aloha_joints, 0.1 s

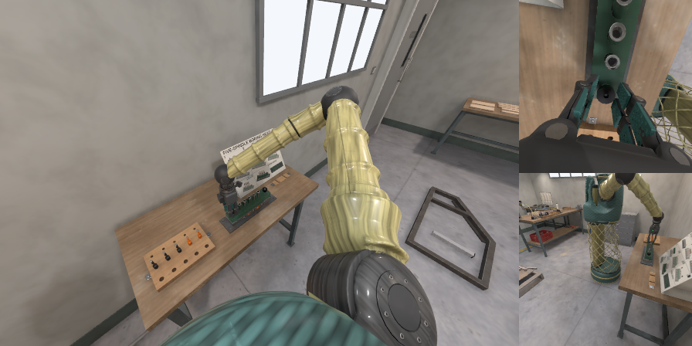R joints 116 54 38 119 -91 -57 -24, 611 -308 915, -1 0 -100, -99 12 1, 34. Torso joints 749. Base. Camera 114 -57 1607, 57 -51 -64, -66 -75 0
[2.026, 0.942, 0.660, 2.083, -1.581, -0.986, -0.427, 0.30, 0.749, 0.000, 0.000, 0.000]

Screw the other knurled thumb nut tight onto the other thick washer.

[2.027, 0.945, 0.655, 2.085, -1.586, -0.978, -0.879, 0.30, 0.750, 0.000, 0.000, 0.000]
